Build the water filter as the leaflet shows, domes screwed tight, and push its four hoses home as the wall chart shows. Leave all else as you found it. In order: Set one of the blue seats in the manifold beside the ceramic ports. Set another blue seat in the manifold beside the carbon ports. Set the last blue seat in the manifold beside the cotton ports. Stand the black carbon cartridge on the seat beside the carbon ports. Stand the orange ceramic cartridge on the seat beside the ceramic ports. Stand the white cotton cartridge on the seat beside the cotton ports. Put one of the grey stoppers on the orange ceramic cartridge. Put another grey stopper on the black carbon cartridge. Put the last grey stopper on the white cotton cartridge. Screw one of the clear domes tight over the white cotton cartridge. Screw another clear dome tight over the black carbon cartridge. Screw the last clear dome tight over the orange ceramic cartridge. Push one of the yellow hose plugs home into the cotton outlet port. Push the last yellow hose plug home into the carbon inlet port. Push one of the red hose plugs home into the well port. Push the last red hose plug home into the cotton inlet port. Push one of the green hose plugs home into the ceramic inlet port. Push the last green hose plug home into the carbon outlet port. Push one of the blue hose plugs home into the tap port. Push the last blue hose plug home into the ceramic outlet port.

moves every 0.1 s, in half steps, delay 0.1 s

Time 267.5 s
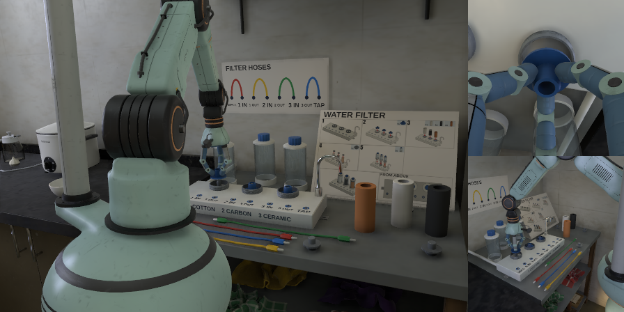C516 R482604563500600499427501569020t500483646i516509646m484509646e474483499

hold
hold
R502508498500500498500
R502518498
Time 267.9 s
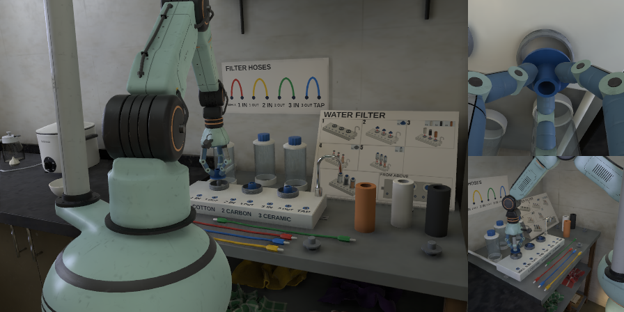C516 R482604563501600500427500569020t500483646i516509646m484509646e474483499

R502526498500500498500
R502528498
R500534498
R500534500i485490492m515491492
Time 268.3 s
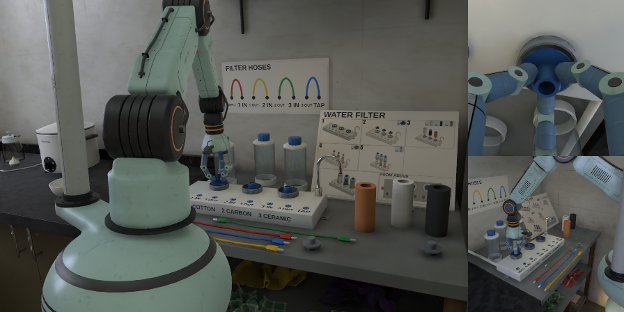C516 R482611563501600500427501569020t500483646i516509646m484509646e474487502

R500522500
hold
hold
Rt500509495i489493494m511493494
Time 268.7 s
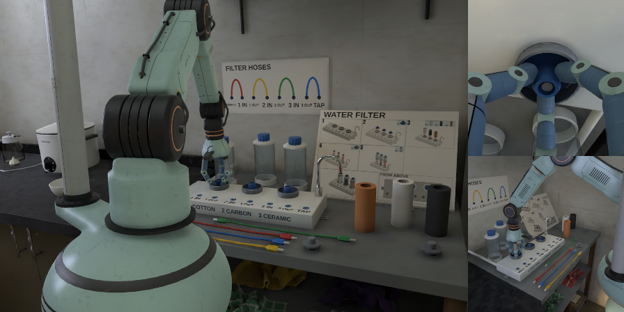C516 R482613563501600500427501569020t500483646i516509646m484509646e474488503

Rt500503498i496497498m504498498
Rt500499500i501500500m499501500
Rt500497500i503502500m497502500
Rt500495500i505503500m496502500
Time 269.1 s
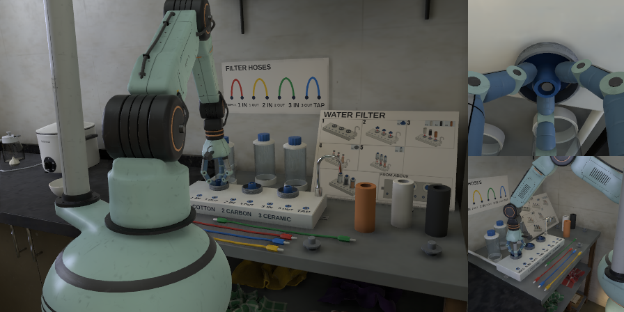C516 R483613563501600500427501569023t500481646i517509646m483510646e474488503

Rt500482500i516509500m485509500
Rt500475500i524514500m477513500
Rt500472501i527516501m474515500
Rt500471502i527516501m473516501
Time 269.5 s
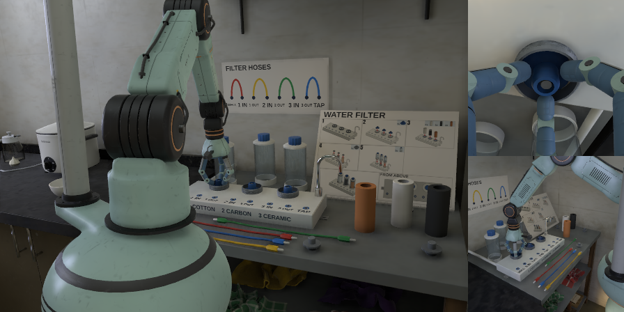C516 R482612563501600501427500569043t500471643i526515643m473515643e474488502

Rt500473502i525515501m476514501
Rt500498501i525513503m499501501
Rt500509501i525513504m508495502
R494504497t500511501i526513504m511494501
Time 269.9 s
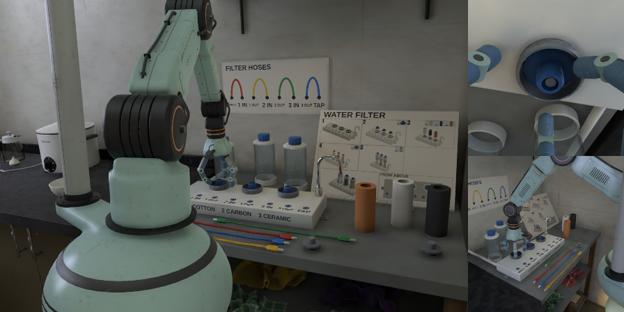C516 R483612563501600500427500569072t500453646i530518642m457524646e475488502

R494484497i527514505m507496501
R499460496i526514504
R520436489500502498500i493496501
R542428476500504500500i482490500
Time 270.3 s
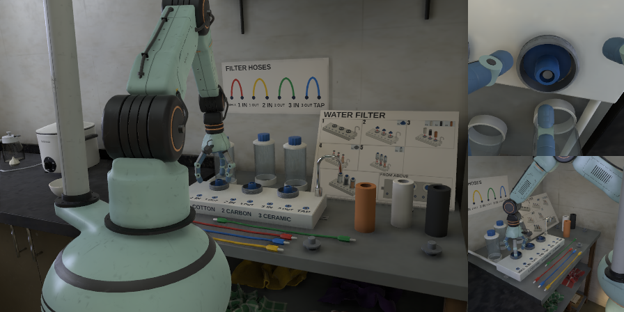C516 R484605562502600500428501569081t500459646i554531647m464521647e474483499

R561430466500506500500i482490500
R573436458498506500500
R581444453498506500500
R586452450500508500500i498499500
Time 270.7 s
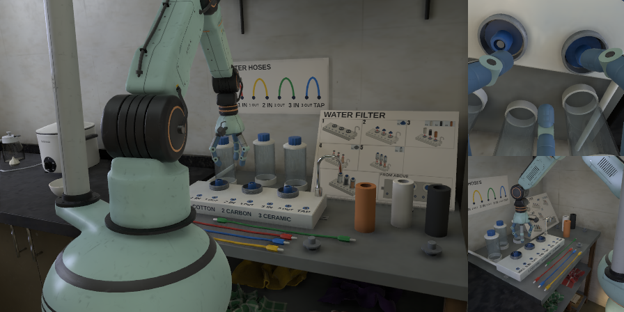C516 R499590553501600500431501572067t500459646i537521647m464520647e481473488

R590458448500510500500
R593464447498510500500
R593470445498508500500
R593474447500508500500
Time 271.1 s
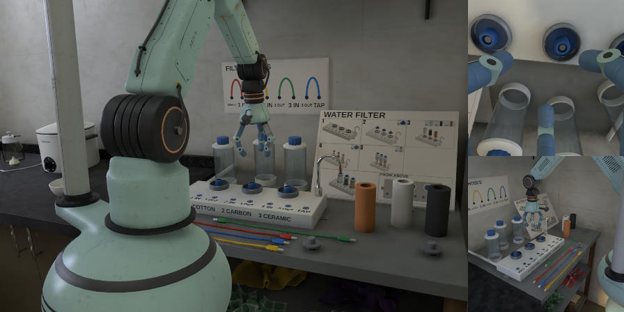C516 R519582542501600500436500577067t500459646i536521647m464520647e489468479

R593476445498510500500
R595478445498510500500
R596482447500510498500
R597486445500510498500
